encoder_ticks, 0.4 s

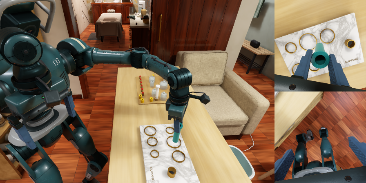R joints 124 42 -88 114 -57 101 -104, 341 -142 330, 0 0 -100, 0 -100 0, 110. L joints 90 25 -80 67 80 -94 43, 602 170 176, 13 3 -99, 4 -100 -2, 32. Torso joints 419. Base. Camera 667 -290 637, -39 72 -57, 88 48 0
3456,2525,1042,3344,1402,3197,862,110,3071,2336,1136,2805,2960,975,2532,32,419,0,0,2048

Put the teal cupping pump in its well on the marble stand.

3456,2525,1042,3344,1402,3197,862,110,3071,2160,1138,2627,2935,999,2460,24,419,0,0,2048
